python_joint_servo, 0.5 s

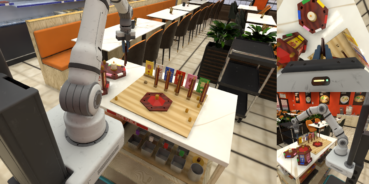R joints -17 32 87 0 60 -34, 620 175 1120, 0 0 -100, 78 -62 1, 13. Torso joints 606. Base. Camera -255 -366 1528, 73 36 -58, 48 -88 6
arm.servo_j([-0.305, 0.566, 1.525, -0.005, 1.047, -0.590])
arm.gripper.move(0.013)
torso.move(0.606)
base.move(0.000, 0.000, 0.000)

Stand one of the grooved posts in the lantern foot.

arm.servo_j([-0.505, 0.708, 1.286, -0.006, 1.142, 0.156])
arm.gripper.move(0.006)
